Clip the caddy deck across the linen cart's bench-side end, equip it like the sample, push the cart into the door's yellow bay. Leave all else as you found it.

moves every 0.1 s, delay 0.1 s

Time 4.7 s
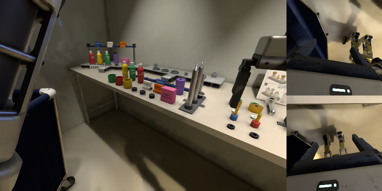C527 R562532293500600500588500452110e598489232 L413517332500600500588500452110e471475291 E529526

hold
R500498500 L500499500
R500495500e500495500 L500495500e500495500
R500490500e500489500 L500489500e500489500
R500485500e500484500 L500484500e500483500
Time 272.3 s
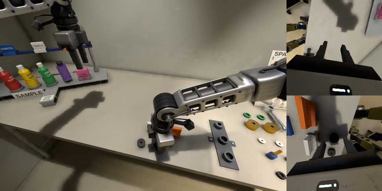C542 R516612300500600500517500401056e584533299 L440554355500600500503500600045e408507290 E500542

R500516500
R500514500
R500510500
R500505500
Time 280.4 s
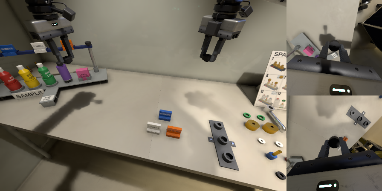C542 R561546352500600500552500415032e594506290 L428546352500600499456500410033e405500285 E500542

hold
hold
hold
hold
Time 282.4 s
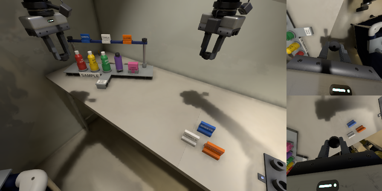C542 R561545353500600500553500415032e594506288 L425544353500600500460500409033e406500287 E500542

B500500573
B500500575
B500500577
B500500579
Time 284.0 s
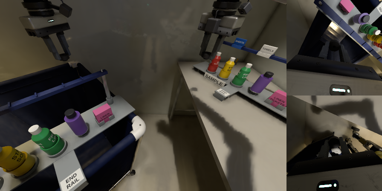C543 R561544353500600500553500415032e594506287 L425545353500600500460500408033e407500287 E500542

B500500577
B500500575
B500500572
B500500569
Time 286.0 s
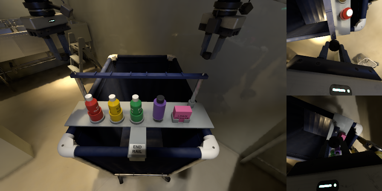C542 R561544353500600500553500415032e593506290 L426545353500600500460500408033e405500285 E500542

R502500499 L503500501500501500500
R505500498500501500500 L506500503
R506500498500502500500 L507500504500502500500
R505501498 L506500503
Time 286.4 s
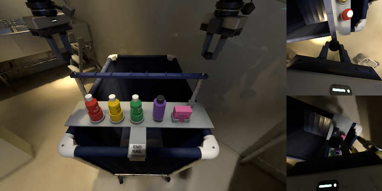C542 R563544353500600501552500415032e594506290 L427545354500600500459500409033e406500285 E500542

R503501498 L503500502
R501500499
hold
hold
hold
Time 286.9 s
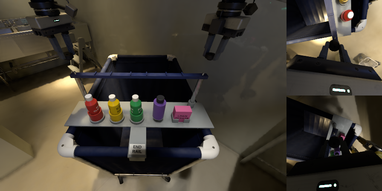C542 R564545352500600500552500414032e595506289 L429545355500600500458500409033e408500286 E500542

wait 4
R500505500 L500505499
R500512500 L499511498
R500520500 L499518498499501501500
R499524499499500501500 L500522498
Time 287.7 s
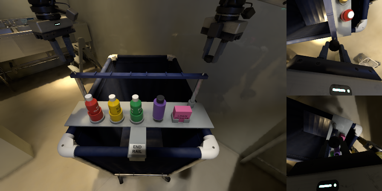C542 R564548352500600500552500414032e595507289 L428548354500600500458500409033e406501286 E500542

R499522499 L500520499
R500516500 L499515499
R500512500 L500510499
R500509500 L500508500
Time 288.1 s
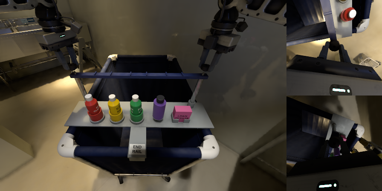C542 R563557352499600499552500414032e597511289 L428556354499600500457499410033e404504286 E500542

R500507500 L500507500
R500506500 L500506500
hold
hold
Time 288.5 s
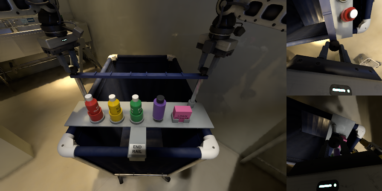C542 R564560352500600500552500414032e598513289 L428559354499600499457499410033e404505286 E500542

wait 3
L500500500
hold
R499499500
hold
hold
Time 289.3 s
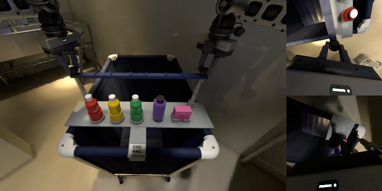C542 R563560352499600499552500414032e598513289 L428559354499600500457499410033e404505286 E500542

hold
R500502500 L500502500
R500504501500503500500 L499503500500502500500
R500504500500514500500 L499503501500513500500
R499502500500527501500 L499502499499527500500
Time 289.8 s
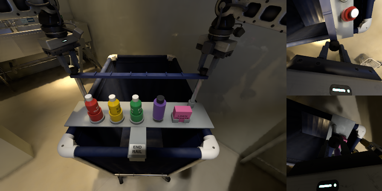C542 R563561352500600499548499412032e598513289 L428559354500600500454500411033e403505286 E500542

R498502501500540500500 L499502499499541500500
R499502501500551500500e499495499 L499502499499551500500
R498502501500555500500 L499502499499555500500
R498502501500555500500 L499502499499555501500
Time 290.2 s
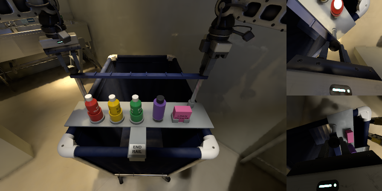C542 R563561352500600499485499401032e597512289 L428559354500600500410500457033e403507287 E500542

R498501501500555500500 L499502499499555501500e499502500
R498501501500556500500 L498502498499556501500
R498501501500556500500 L498502498499556501500
R498501501500556500500 L498502498499556501500
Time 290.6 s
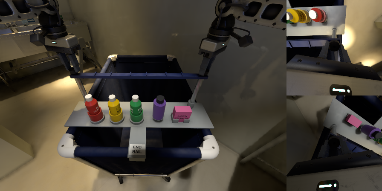C542 R563561352499600500417499444032e597511289 L428559354500600501407500538033e402509287 E500542

R499501501500556499500 L498502499499556501500
R499501501500556499500e497493499 L498502499499556501500
R498501501499556500500 L498502499499556501500
R499501500499556500500 L499502499499556501500e500500499
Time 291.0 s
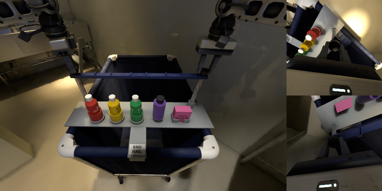C542 R563561352499600500403499524032e597509288 L428559354500600500466500594033e402511287 E500542

R499501500499556499500 L499502499499556501500
R499501500499556500500 L498502499499556501500
R499501500499555500500 L498502499500556501500
R499501500499555500500 L498502499500556501500
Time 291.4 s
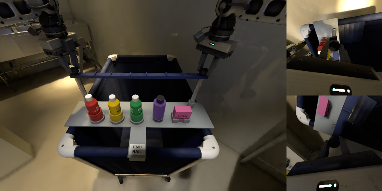C542 R563561352499600500445499583032e597507288 L429559354500600500538500593033e402512288 E500542

R499501500499556500500e495492500 L499501499500556501500
R499501500499554500500 L499501499500554501500
R499501500499545500500 L499501499500546501500
R499501500499534500522 L499501499500535501522
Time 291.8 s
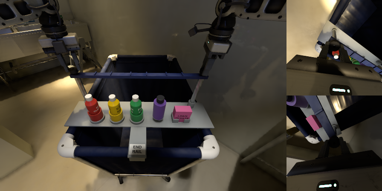C542 R563561352500600501532499595032e596504287 L428559354500600500596500527033e401513288 E500542

R499501500499519501500 L499501499500520501500
R500500500499507500500 L499501500
hold
R500500500500497500500 L500500500500498500500
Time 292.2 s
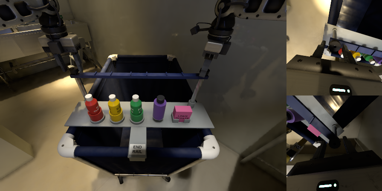C542 R563561352500600500554500584054e595503287 L428560354499600500600501502055e401514288 E500542

R500500500500484500500 L500500500500485500500e501495500
R500500500500469500500 L500500500500469500500
R500500500500457501500 L501499501501456500500
R500501500500449501500 L501500500501449500500
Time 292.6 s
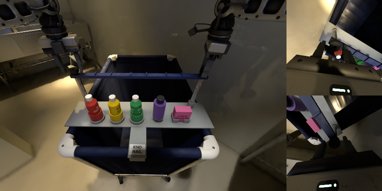C542 R563561352500600500524500597054e595504288 L428560354499600500594501534055e401513288 E500542

R501500500500446500500 L500500500500446500500
R500500500500445500500 L500500500500445500500
R500500500500445500500 L500500500500445500500e501495498
R500500500500445500500e501502499 L500500500500445500500
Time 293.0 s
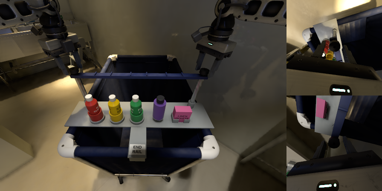C542 R563561352500600499446500584054e596507288 L428560354499600500540501592055e402512288 E500542

R500500500500444500500 L500500500501445500500
R499500500501444501500 L500500500501445500500
R500501500500445501500 L499500500500444500500
R501500500500445500500 L500500500500444500500
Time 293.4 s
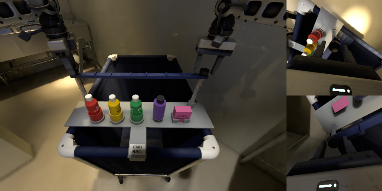C542 R563561352499600500401499515054e597509288 L428560354500600500458500591055e402510287 E500542

R500500500500445500500 L500500500500445500500
R500500500500445500500 L500500500501445500500e501494499
R500500500500445501500 L500500500501445501500
R500500500500445501500e501501499 L500500500500445500500
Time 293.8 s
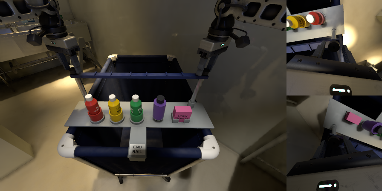C542 R563561352500600499422500437054e597511289 L428560354499600500404499529055e402509287 E500542

R500500501501445500500 L500500500500445500500
R499500500501445500500 L500500500500445500500
R500500500500445500500 L500500500501445500500
R501500500500445500500 L500500500501445500500e502493499
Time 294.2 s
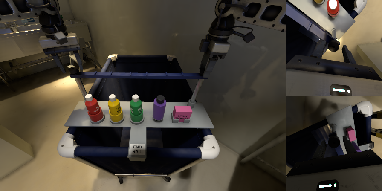C542 R563561352500600500494500400054e598512289 L428560354500600500414499449055e403507287 E500542

R500500500500445500500 L500500500500445500500
R500500500500445500500 L501500500500445500500
R500500500500445500500e500499500 L500500500500445500500
R500500500500445500500 L500500500500445500500
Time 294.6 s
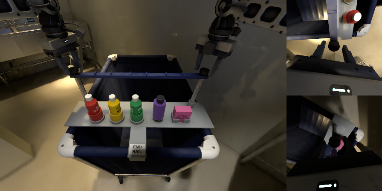C542 R563561352500600500570500429054e598514289 L428560354499600500480500402055e404505286 E500542

R500500500500444500500 L500500500500445500500
R500501500500446500500 L500500500500446500500
R500500500500453500500 L500500500500452500500
R500500500500462500500 L500500500501462501500
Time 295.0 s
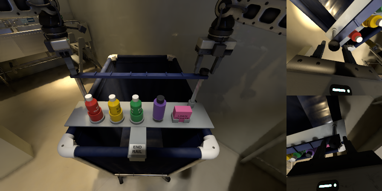C542 R563561352500600500600500503054e598515289 L428560354500600499558500418055e405503286 E500542

R500500500500478500500 L500500500500478501500
Le503496500
hold
R500500500500500500460 L499500500500500500460
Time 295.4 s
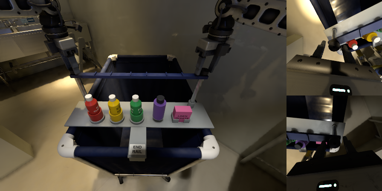C542 R563561352500600500596500530054e598516290 L428560354499600499578501437055e406502286 E500542

R500500500500500500460 L500500500500500499460
R500500500500500500460 L500500500500500500461
R499500500499500500490
R499500500499500500490
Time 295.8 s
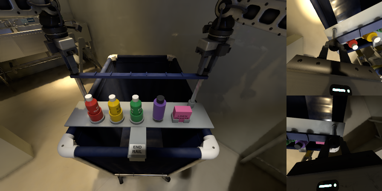C542 R563561352500600500595500530032e598516290 L428560354499600499578501437033e406502286 E500542

R499500500500500500490
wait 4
R499500500500516500500 L500500500500516499500
R499500500500532500500 L500500500500533499500
R499500500500544500500 L500500500500544500500
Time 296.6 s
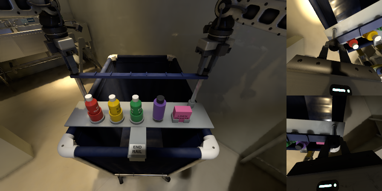C542 R563561352500600500598500521032e598515290 L428560354499600500572500430033e405502286 E500542

R499500500500552500500e499495499 L500500500500551500500
R499500500500555500500 L500500500499555499500
R499500500500555500500 L500500499499555500500
R499500500500556500500 L500500499499555500500
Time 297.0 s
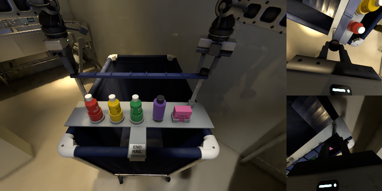C542 R564561352500600500586500450032e598514289 L428560354499600500506500400033e404504286 E500542

R499500500500556500500 L500500499499555500500e500502502
R499500500500555500500 L500500499499555500500
R499500500500555500500 L500500498498555500500
R499500500499556500500e497494501 L500500498498556501500
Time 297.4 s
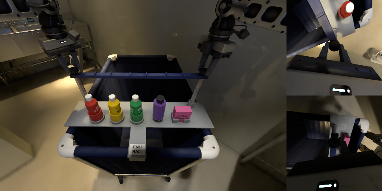C542 R564561352500600500521500402032e598513289 L428560354500600501430500428033e403506286 E500542

R499500500499556500500 L500499498499556501500
R499500500499555500500 L500499498498555501500
R499500501499555500500 L499499498498555501500
R498500501499556500500 L498499497499555501500
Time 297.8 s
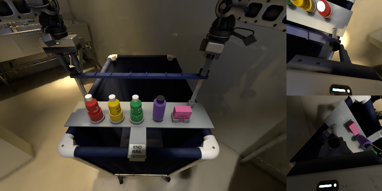C543 R564561352500600500441500419032e598511288 L429560354500600501400500504033e402509287 E500542

R499500501500556500500e497494500 L499499498499555501500
R498499501500555500500 L498499498499555502500e500500499
R498499501500555500500 L498499498499555501500
R499499501500556500500 L497499498499555502500
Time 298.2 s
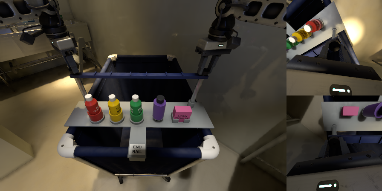C543 R563561352500600500401500489032e597509288 L429560354501600500436500577033e402510287 E500542

R499499501500556500500 L497499498500555501500
R499499501500556500500 L498499499500555501500
R499499501500556500500 L498499499500555501500
R500499501500556500500e496493500 L498499499500555501500e500499500
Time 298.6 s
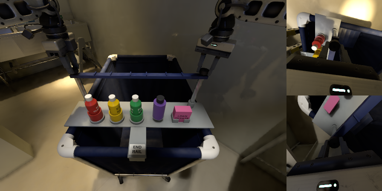C543 R563561352500600500426500567032e597508288 L429560354500600500515500599033e401512288 E500542

R500499501499555500500 L498499499500555501500
R500499500499555500500 L498499500500555501500
R500499500499554500500 L498499500500554501500
R500499500499548500500 L498499500500547501500
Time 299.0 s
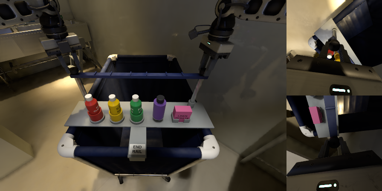C542 R563561352500600500500500600032e596505287 L429560354500600500583500555033e402513288 E500542

R499499500499539500522 L498499500500538501522
R500499500499522500500 L499499500500522501500
R500499500499507500500
L501500500500501500500
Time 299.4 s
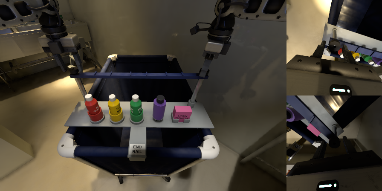C542 R563561352500600500553500585054e595504288 L428559354499600500600501503055e401514288 E500542

R500501500500497500500 L500500500500498500500
R500501499500484500500 L500500500500484500500
R500500499500469500500e501500500 L500500500500469500500e501496499
R500500500500457500500 L500500500500457500500
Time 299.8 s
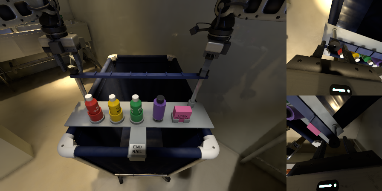C542 R563561352500600500545500589054e595504288 L428560354499600500599501512055e401514288 E500542

R500500500500449501500 L500500500501449500500
R501500500500446501500 L500500500501445500500
R500500500500445500500 L500500500500445500500
R500500500501445500500 L500500500500445500500e502495500
